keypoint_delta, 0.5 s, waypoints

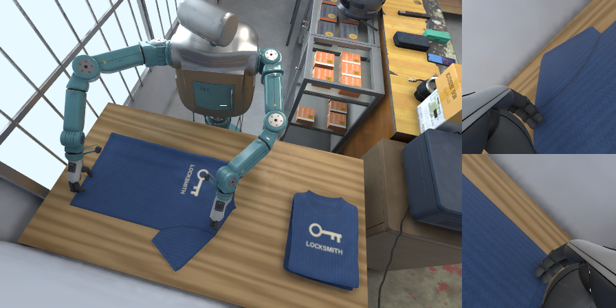R -604 1022 414, 0 100 0, -24 0 -97, 54, tips 15 12 125, 21 81 125, 4 81 125. L -18 1021 265, 0 100 0, 24 0 97, 55, tips 15 -12 124, 21 -82 125, 4 -82 125. Base. Camera 1045, 4 87 49, 100 -4 0

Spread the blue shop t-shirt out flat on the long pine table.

R500510500500500500500500500t500500500 L500511502497500491500498499t500500500i500500499m500500499 B500500500
